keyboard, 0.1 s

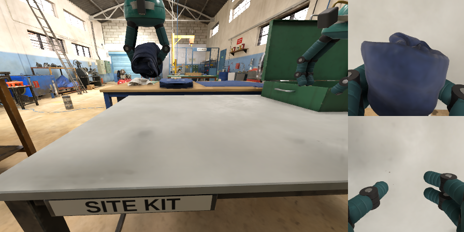R 339 26 294, 0 98 18, -18 -18 97, 44, tips 0 -31 146, 12 30 146, -12 30 147. L -66 -12 354, -1 99 13, 100 1 1, 17, tips 0 17 146, 12 -17 147, -12 -17 147. Base. Head 0 20. Camera 171, 0 34 94, 100 0 0

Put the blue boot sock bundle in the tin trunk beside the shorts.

L> x2 B 1 -5 0.0
